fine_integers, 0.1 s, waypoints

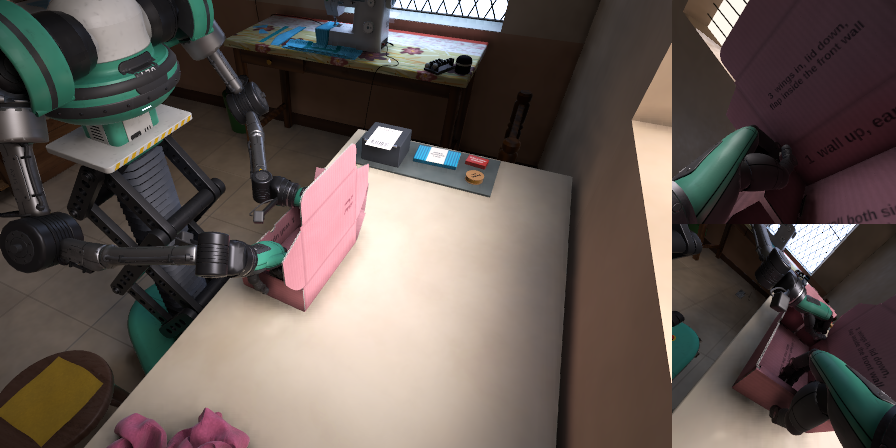R 451 -154 35, 9 8 -99, 12 99 10, 30, tips 15 24 125, 23 69 126, 6 69 125, -10 42 55, -21 39 58. L 535 57 49, 71 12 -69, -68 -10 -72, 0, tips 35 -65 102, 21 -42 63, 5 -40 63, -10 -38 59, -22 -37 55. Base. Camera 804 -621 697, -30 69 -66, 92 40 0
45125,-15380,3506,1891,30488,1384,2970,1508,2397,12453,2343,6873,12551,611,6861,12541,-992,4163,5504,-2131,3888,5844,53470,5716,4905,-18457,15946,-6703,0,3485,-6485,10222,2070,-4170,6311,491,-3960,6336,-998,-3773,5856,-2218,-3736,5466,0,0,0

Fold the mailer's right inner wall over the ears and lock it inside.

45152,-15427,1654,1906,30876,955,2532,1508,2497,12453,2343,6773,12551,610,6761,12541,-994,4058,6438,-2104,3909,5913,54237,6047,3311,-18157,15491,-7002,0,3428,-6555,10184,2073,-4152,6313,498,-3870,6851,-1001,-3778,5837,-2284,-3689,5552,-2,8,-1
